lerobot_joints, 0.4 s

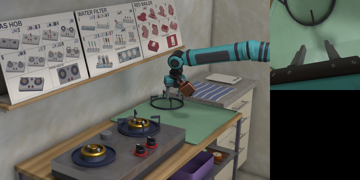R joints -5 11 91 -12 69 -122, 803 27 114, 16 -18 -97, -76 -65 0, 55. Camera -75 1906 831, 49 -81 -31, -86 -51 0
{"j1.pos": -5.4, "j2.pos": 11.5, "j3.pos": 91.5, "j4.pos": -11.8, "j5.pos": 69.0, "j6.pos": -122.0, "grip.pos": 50}

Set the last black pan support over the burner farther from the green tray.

{"j1.pos": 4.9, "j2.pos": 14.6, "j3.pos": 89.4, "j4.pos": -10.8, "j5.pos": 65.9, "j6.pos": -131.8, "grip.pos": 50}
